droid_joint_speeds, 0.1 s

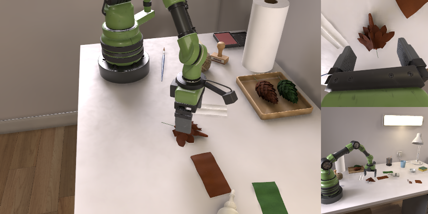R joints 24 60 81 -12 46 -51, 350 -155 807, 0 0 -100, 25 -97 0, 94. Camera 628 -684 1320, -44 64 -63, 83 56 -1

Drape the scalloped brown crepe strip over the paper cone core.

[0.00, -0.50, -0.04, -0.19, 0.64, -0.18, 0.00]
